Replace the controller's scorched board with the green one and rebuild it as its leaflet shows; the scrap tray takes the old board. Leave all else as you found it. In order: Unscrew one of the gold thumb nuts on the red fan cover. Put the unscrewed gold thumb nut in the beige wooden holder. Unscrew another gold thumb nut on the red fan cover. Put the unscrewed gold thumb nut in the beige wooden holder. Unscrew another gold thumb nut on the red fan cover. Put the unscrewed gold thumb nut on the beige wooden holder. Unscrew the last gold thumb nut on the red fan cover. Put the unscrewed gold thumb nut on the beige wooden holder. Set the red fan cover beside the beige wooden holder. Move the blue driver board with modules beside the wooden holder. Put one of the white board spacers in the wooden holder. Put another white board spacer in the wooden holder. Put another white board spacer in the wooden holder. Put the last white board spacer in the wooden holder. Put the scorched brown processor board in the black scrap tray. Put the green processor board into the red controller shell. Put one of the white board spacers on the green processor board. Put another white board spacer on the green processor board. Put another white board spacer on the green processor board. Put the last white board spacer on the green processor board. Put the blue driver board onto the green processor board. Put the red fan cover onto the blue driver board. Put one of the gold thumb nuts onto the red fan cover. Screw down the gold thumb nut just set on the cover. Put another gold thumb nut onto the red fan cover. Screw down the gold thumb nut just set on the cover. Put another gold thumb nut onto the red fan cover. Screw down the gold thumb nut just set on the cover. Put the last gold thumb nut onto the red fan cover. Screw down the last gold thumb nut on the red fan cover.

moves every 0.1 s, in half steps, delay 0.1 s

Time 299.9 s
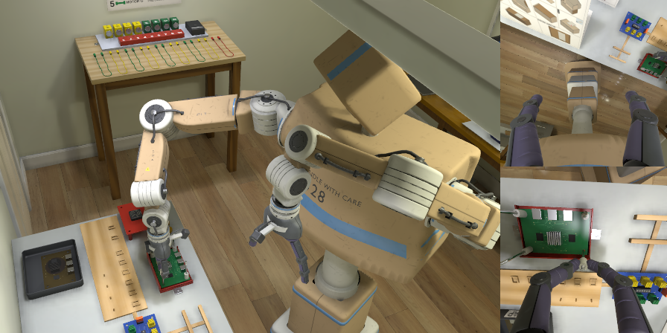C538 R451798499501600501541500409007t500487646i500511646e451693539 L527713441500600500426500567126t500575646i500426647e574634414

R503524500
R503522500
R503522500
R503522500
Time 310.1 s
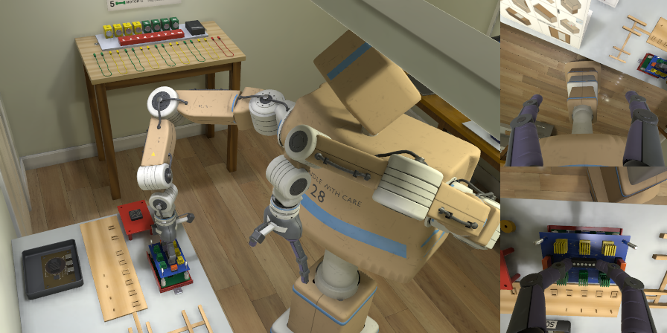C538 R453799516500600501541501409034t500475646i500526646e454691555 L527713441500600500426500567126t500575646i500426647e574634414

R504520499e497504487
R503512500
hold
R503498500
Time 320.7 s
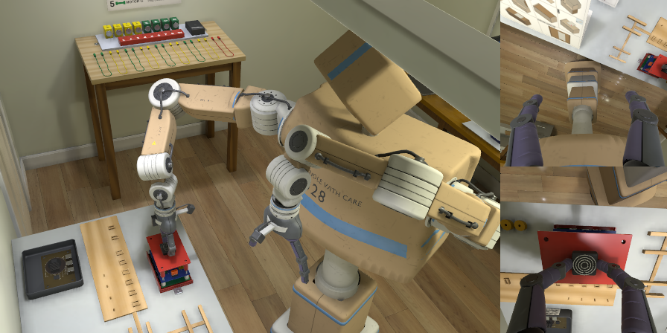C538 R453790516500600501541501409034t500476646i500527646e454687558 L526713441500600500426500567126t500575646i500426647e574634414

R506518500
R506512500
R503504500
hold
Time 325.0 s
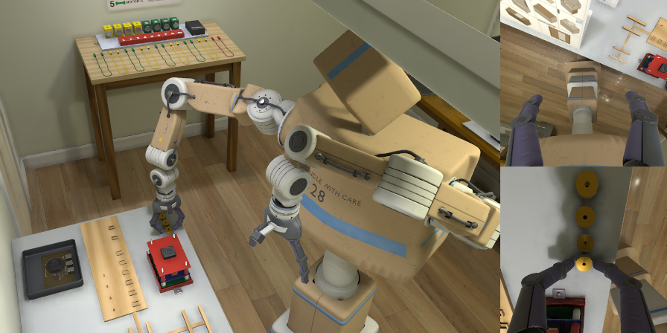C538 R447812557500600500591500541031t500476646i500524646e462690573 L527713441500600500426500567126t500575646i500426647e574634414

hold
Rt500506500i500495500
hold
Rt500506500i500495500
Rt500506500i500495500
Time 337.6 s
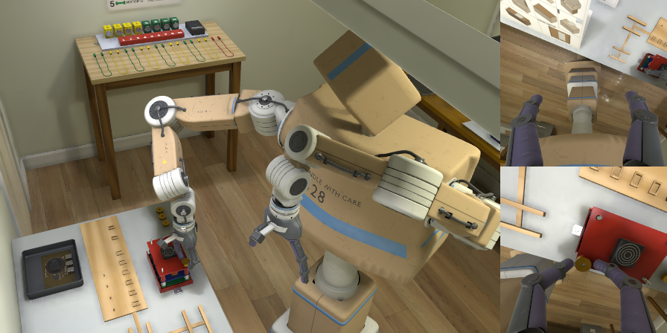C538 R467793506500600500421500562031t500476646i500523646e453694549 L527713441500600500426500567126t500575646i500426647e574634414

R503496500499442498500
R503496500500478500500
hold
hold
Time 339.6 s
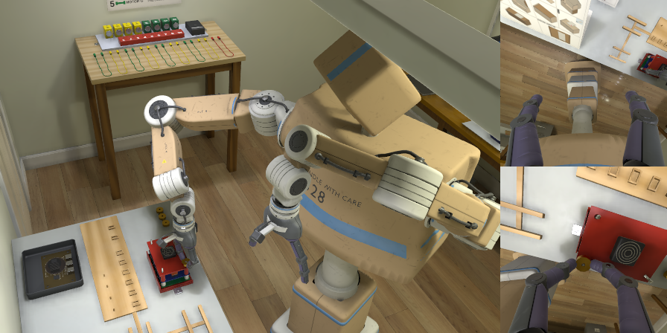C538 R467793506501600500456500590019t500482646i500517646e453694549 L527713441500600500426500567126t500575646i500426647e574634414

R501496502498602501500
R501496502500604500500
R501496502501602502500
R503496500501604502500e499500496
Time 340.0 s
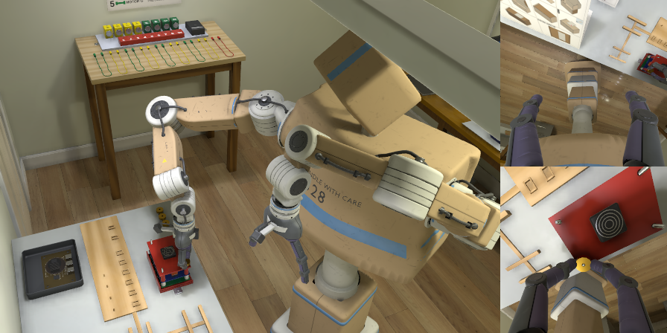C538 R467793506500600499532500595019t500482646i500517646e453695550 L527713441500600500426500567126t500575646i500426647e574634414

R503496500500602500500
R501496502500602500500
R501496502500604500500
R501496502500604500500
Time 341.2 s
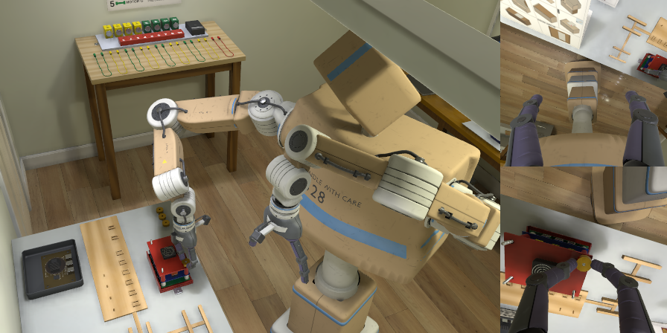C538 R467793506500600500554500416019t500482646i500518646e454697551 L527713441500600500426500567126t500575646i500426647e574634414

R503496500501602502500
R503496500501604502500
R503496500500604500500e500498500
R503496500498604501500
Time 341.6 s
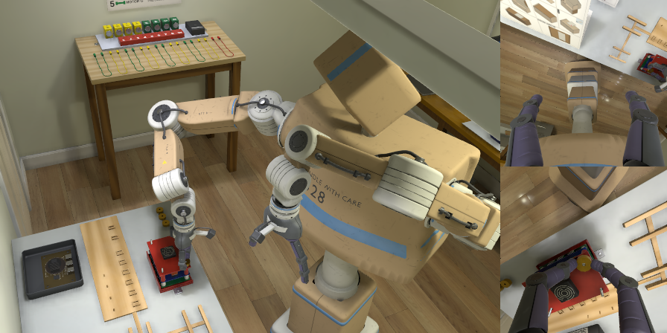C538 R467793506500600501469501405019t500482646i500518646e455699551 L527713441500600500426500567126t500575646i500426647e574634414

R503496500498602501500
R503496500500604500500
R503496500500580500500
R503496500500536500500
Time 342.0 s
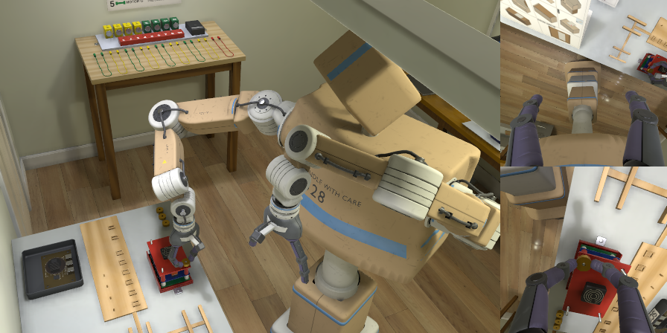C538 R467793506500600500415500448019t500482646i500518646e455699552 L527713441500600500426500567126t500575646i500426647e574634414

hold
hold
R503496500500496500500t500508497i500488495
R503494500500486500500t500503499i500496499
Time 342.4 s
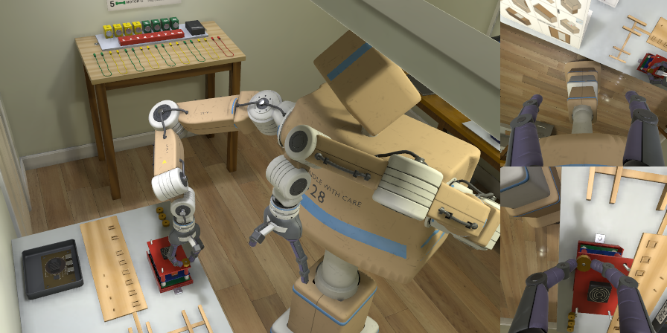C538 R467793506501600500413501450019t500482646i500518646e455699552 L527713441500600500426500567126t500575646i500426647e574634414

R503494500500448500500t500499500i500501500
R503496500500410500500t500497500i500503500
R503496500500394500500t500496500i500504500e496492495
R503496500500390500500
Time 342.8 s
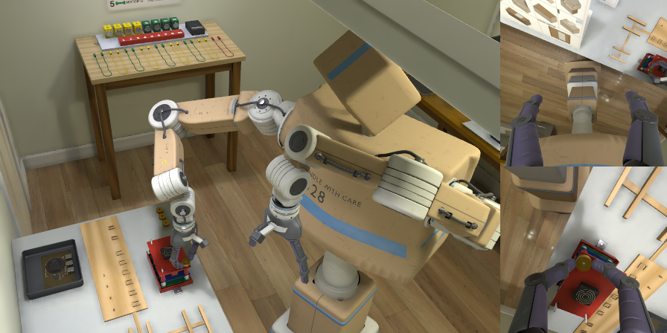C538 R467793506500600500454501411025t500479646i500521646e455699551 L527713441500600500426500567126t500575646i500426647e574634414

R503496500500390500500i500502500
R503498500500390500500t500499500
R503498500500392500500t500499500i500501500
R503496500500390500500
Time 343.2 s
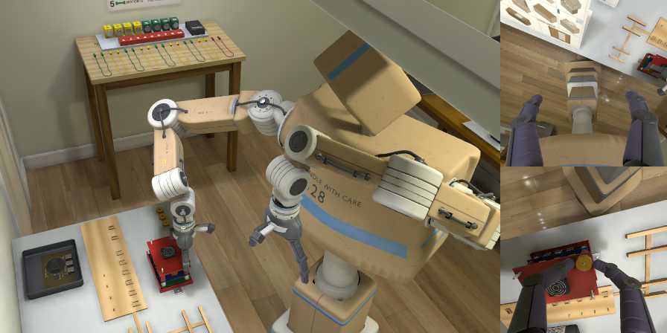C538 R467793506500600500535500406029t500477646i500523647e454698551 L527713441500600500426500567126t500575646i500426647e574634414

R503496500498388501500t500499500e497492497
R503496500498388501500
R503496500500392500500
R504498502500392500500
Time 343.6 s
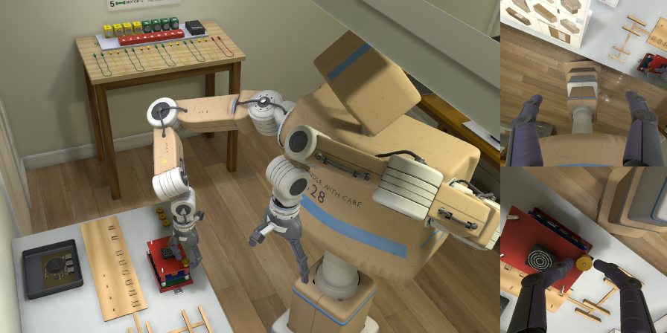C538 R467792506500600500593500464030t500476646i500523647e454697551 L527713441500600500426500567126t500575646i500426647e574634414

R503498500500390500500
R503496500501390502500
R504496499498390501500e498492491
R503496500500388500500
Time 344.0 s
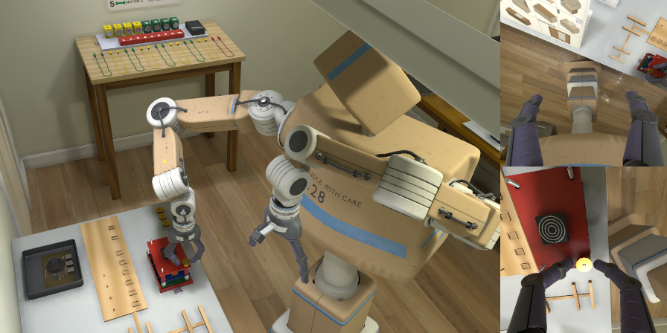C538 R467793506500600500590500544031t500476646i500523647e454696550 L527713441500600500426500567126t500575646i500426647e574634414

R501496502500390500500
R503498500500388500500
R503498500500390500500
R503496500498390501500
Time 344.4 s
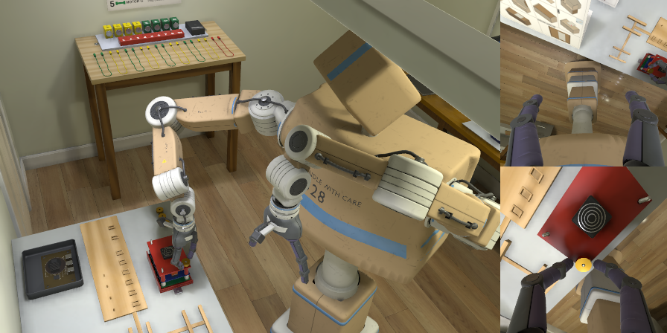C538 R467793506500600500526500596031t500476646i500523647e453695550 L527713441500600500426500567126t500575646i500426647e574634414

R503496500498392501500
R503496500500392500500e498494494
R503496500500390500500
R503496500500388500500
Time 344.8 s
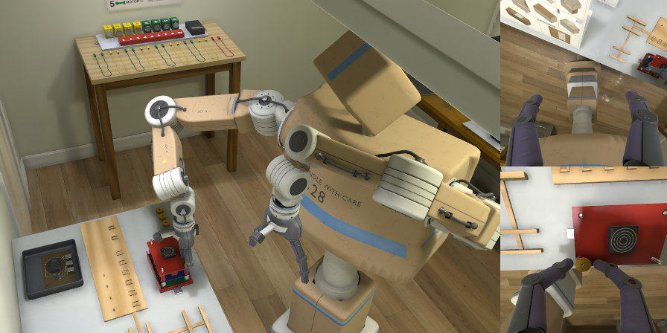C538 R467792506500600500446500584031t500476646i500523647e453694549 L527713441500600500426500567126t500575646i500426647e574634414

R504498502500392500500
R503498500500400500500e496492493
R503496500500436500500
R504496499500478500500
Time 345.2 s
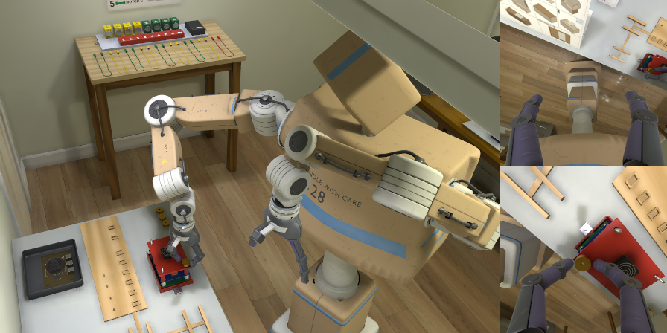C538 R467793506500600500405500531031t500476646i500523647e452693548 L527713441500600500426500567126t500575646i500426647e574634414

hold
R503498500500500500500
hold
R503496500
Rt500505500i500495500
hold
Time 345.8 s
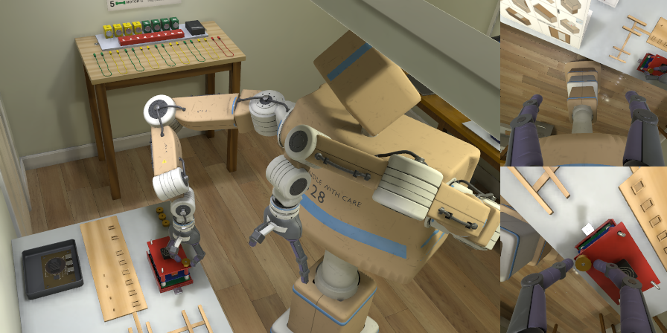C538 R467793506501600500405501530029t500477646i500523647e452693548 L527713441500600500426500567126t500575646i500426647e574634414

Rt500505500i500495500
Rt500501500i500495500
Rt500502499i500497499
Rt500507498i500492497
Rt500511496i500486494
Rt500512496i500484494
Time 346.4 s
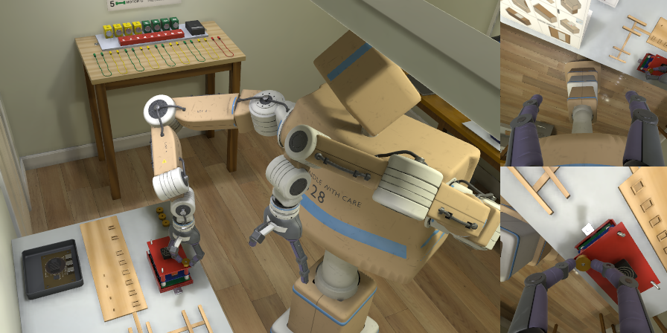C538 R467793506501600500405501530020t500481646i500518646e452693548 L527713441500600500426500567126t500575646i500426647e574634414

R503496500500506500500t500512496
R503496500500544500500
R503496500500582500500
R501496502501598502500
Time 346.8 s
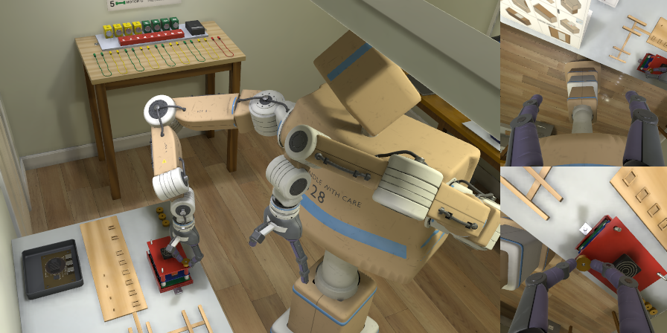C538 R467793506501600500419501559019t500482646i500518646e453693549 L527713441500600500426500567126t500575646i500426647e574634414

R501496502501602502500
R503496500500604500500
R503496500498604501500
R503496500501604502500
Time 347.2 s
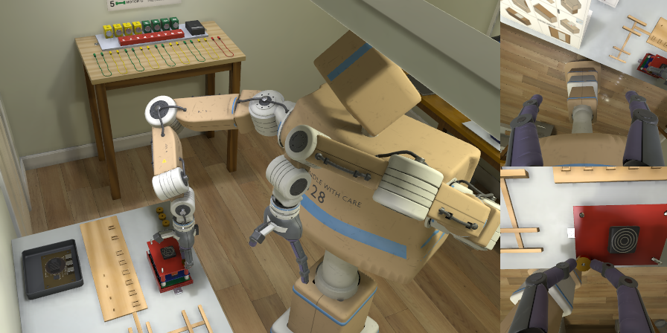C538 R467793506500600499484501599019t500481646i500518646e453695550 L527713441500600500426500567126t500575646i500426647e574634414

R503496500500602500500e500498497
R503496500500602500500
R503496500500602500500
R501496502501604502500
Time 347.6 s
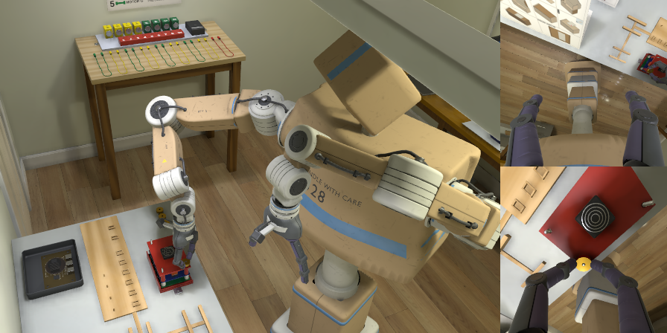C538 R467793506500600499558500582019t500482646i500518646e453695550 L527713441500600500426500567126t500575646i500426647e574634414

R501496502501604502500
R503496500500604500500
R503496500500602500500
R503496500500602500500
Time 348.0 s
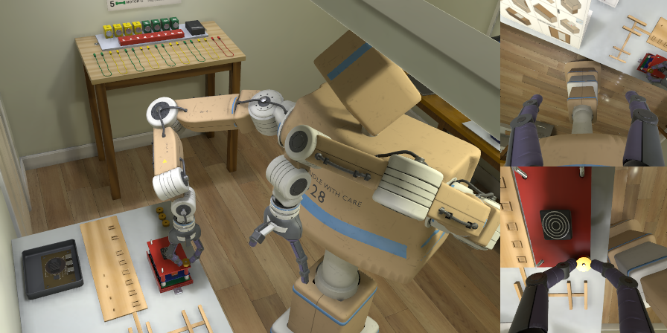C538 R467793506500600500599500517019t500482646i500518646e454697551 L527713441500600500426500567126t500575646i500426647e574634414

R503496500500602500500e499500498
R503496500500604500500
R503496500500604500500
R503496500500604500500
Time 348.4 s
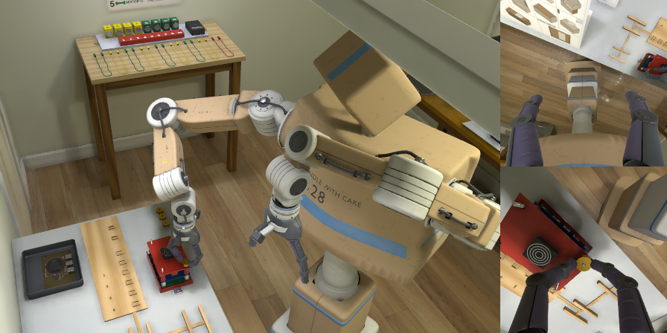C538 R467793506500600500582500443019t500482646i500518646e454697551 L527713441500600500426500567126t500575646i500426647e574634414

R503496500500604500500
R503496500500602500500
R503496500500602500500e500500497
R503496500500604500500
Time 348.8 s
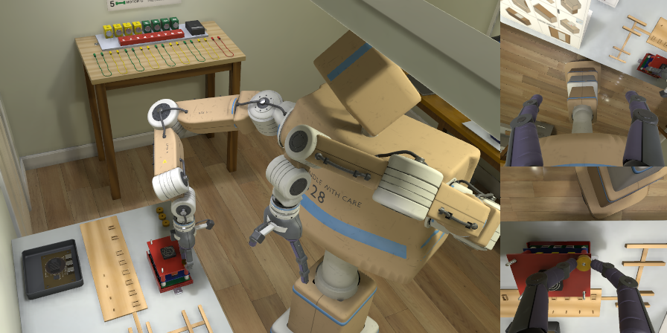C538 R467793506500600500517500402019t500482646i500518647e454698551 L527713441500600500426500567126t500575646i500426647e574634414

R503496500500602500500
R503496500500602500500
R503496500500604500500
R503496500500602500500
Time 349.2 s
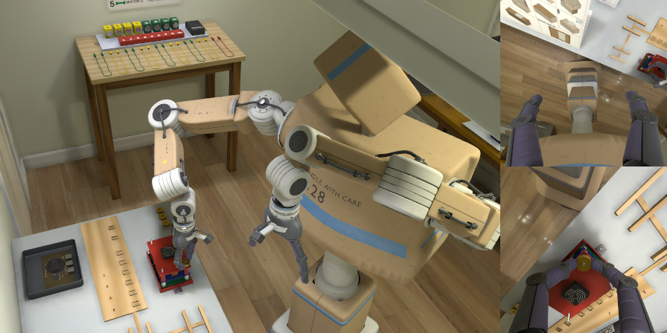C538 R467793506500600500443500418019t500482646i500518646e455699552 L527713441500600500426500567126t500575646i500426647e574634414

R501496502500596500500
R501496502500562500500
hold
hold
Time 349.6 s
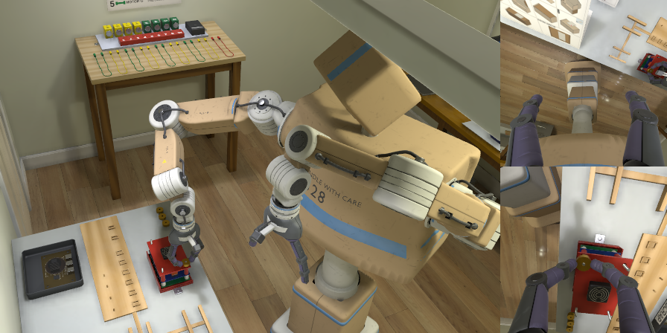C538 R467793506501600500412501452019t500482646i500518646e455700552 L527713441500600500426500567126t500575646i500426647e574634414

hold
R503496500501496502500t500505498i500492497
R503494500501486502500t500499500i500499500e496494493
R503494500500448500500t500498500i500502500
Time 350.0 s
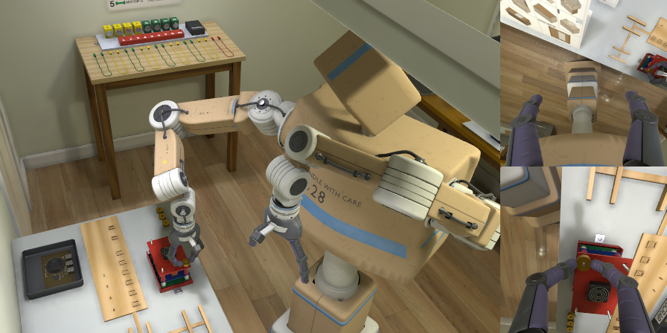C538 R467793506500600501415500448021t500481646i500518647e455699552 L527713441500600500426500567126t500575646i500426647e574634414

R503496500500410500500t500496500i500504500
R503496500500394500500t500496500i500505500
R503496500500390500500
R503498500500390500500i500502500
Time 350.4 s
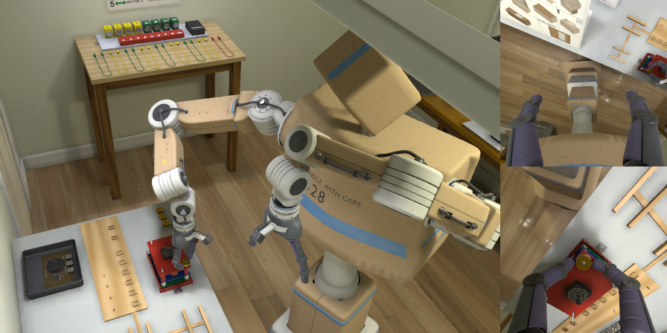C538 R467792506500600500473500404030t500477646i500523647e455699552 L527713441500600500426500567126t500575646i500426647e574634414

R504498499500390500500e496492495
R504496499500392500500
R503496500500388500500
R503496500500388500500
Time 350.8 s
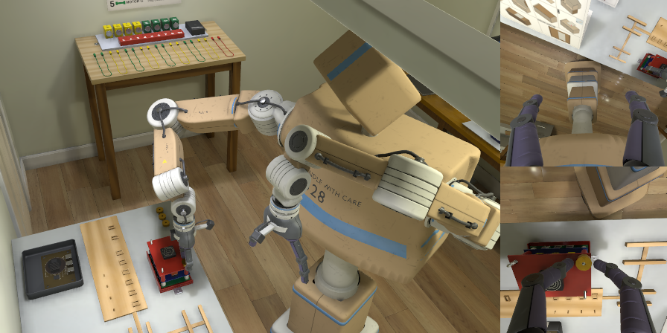C538 R467792506500600500554500416031t500476646i500523647e454697551 L527713441500600500426500567126t500575646i500426647e574634414

R503496500500390500500
R504498502500392500500
R503498500500392500500
R503496500500390500500e496492495
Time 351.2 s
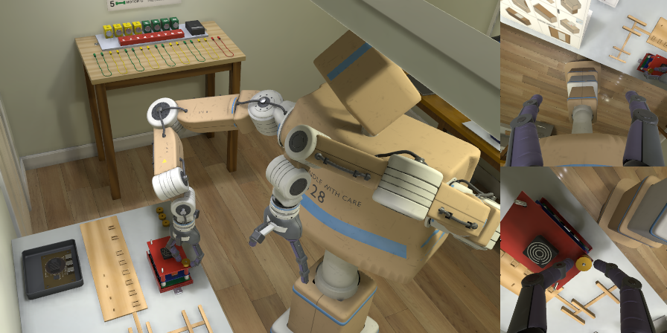C538 R467793506500600500598500482031t500476646i500523647e454697551 L527713441500600500426500567126t500575646i500426647e574634414

R503496500498388501500
R503496500498388501500
R503496500501390502500
R503498500501390502500
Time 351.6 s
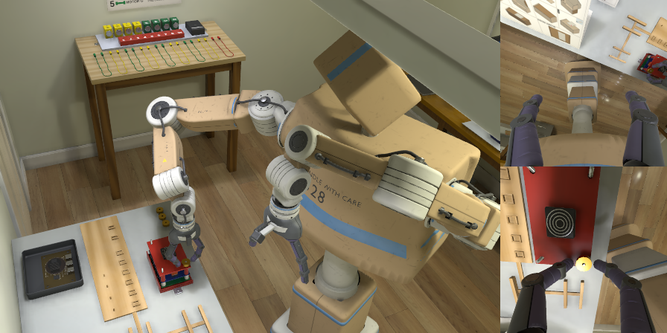C538 R467792506500600500579500561031t500476646i500523647e454696550 L527713441500600500426500567126t500575646i500426647e574634414

R503498500500390500500e496490495
R503496500500392500500
R503496500500388500500
R503496500500390500500
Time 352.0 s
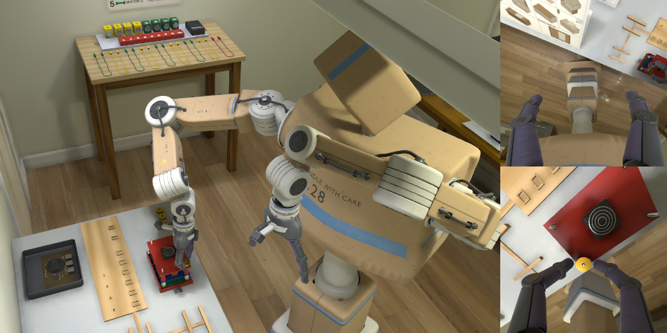C538 R467792506500600500508500600031t500476646i500523647e453694549 L527713441500600500426500567126t500575646i500426647e574634414

R503496500500388500500
R503498500500390500500
R503498500500390500500
R503496500500390500500
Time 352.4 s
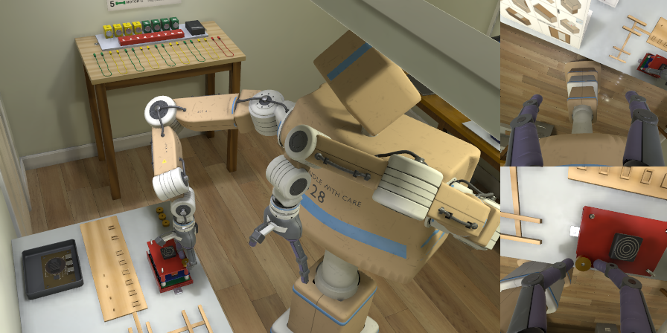C538 R467793506500600500431500572031t500476646i500523647e453694549 L527713441500600500426500567126t500575646i500426647e574634414

R503496500500398500500e496490495
R503496500500438500500
R504496499500478500500
hold
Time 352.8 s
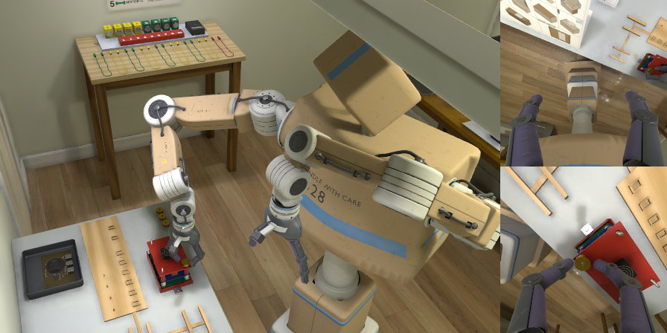C538 R467792506500600500405500530031t500476646i500523647e452693548 L527713441500600500426500567126t500575646i500426647e574634414

hold
Rt500506500i500495500
hold
Rt500506500i500495500
Rt500500499i500495500
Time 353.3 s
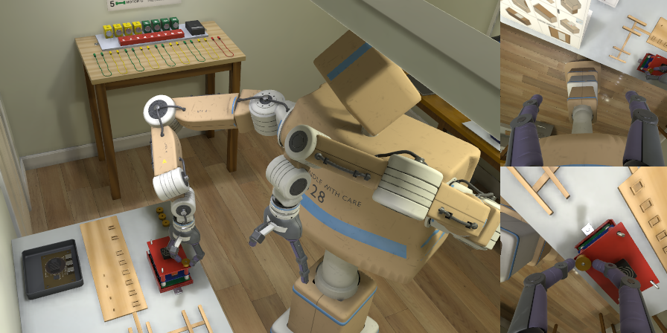C538 R467792506500600500405500530023t500480647i500520647e452693548 L527713441500600500426500567126t500575646i500426647e574634414

R501498502t500503499i500498499
Rt500507498i500492497
Rt500512496i500487495
Rt500514495i500484494
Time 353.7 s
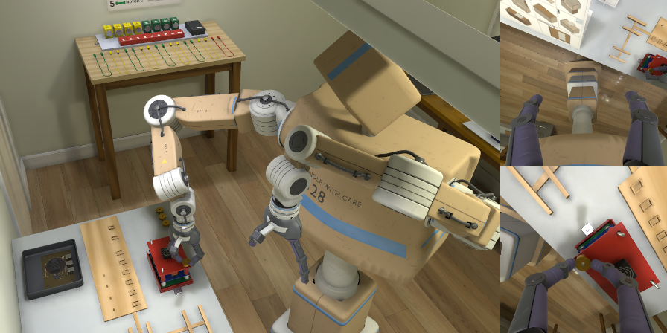C538 R467792506500600500405500530020t500481646i500518646e452693548 L527713441500600500426500567126t500575646i500426647e574634414

R503496500500508500500i500485494
R503496500500544500500
R501496502500582500500i500485494
R501496502500598500500
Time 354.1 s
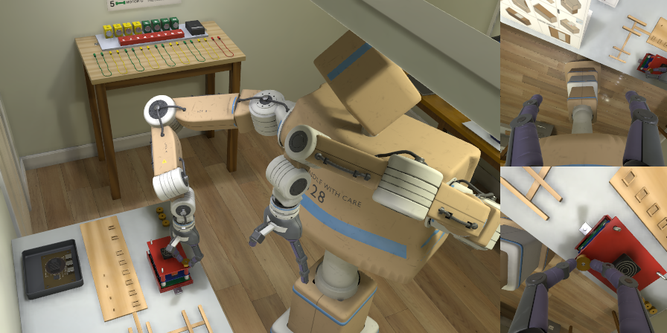C538 R467792506501600500419500559019t500481646i500517646e453693549 L527713441500600500426500567126t500575646i500426647e574634414

R503498500500602500500
R503496500500602503500
R503496500501604502500
R503498500500602500500e500500500
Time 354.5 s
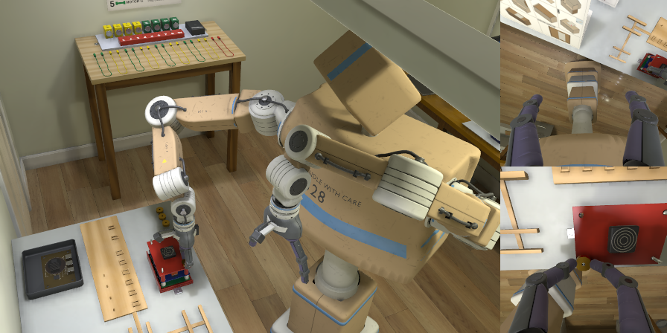C538 R467793506500600500485500599019t500482646i500517646e453695550 L527713441500600500426500567126t500575646i500426647e574634414

R503496500500602500500
R503496500500604500500
R503498500500602500500
R503496500501604502500
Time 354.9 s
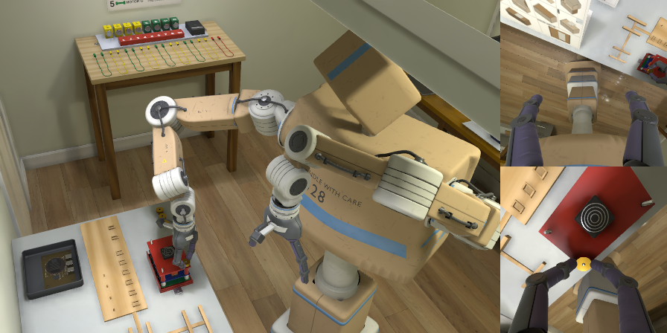C538 R467793506501600500559500581019t500482646i500518646e454695550 L527713441500600500426500567126t500575646i500426647e574634414

R503496500501602502500
R503498500500602500500
R503498500500604500500e500502500
R503496500500602500500
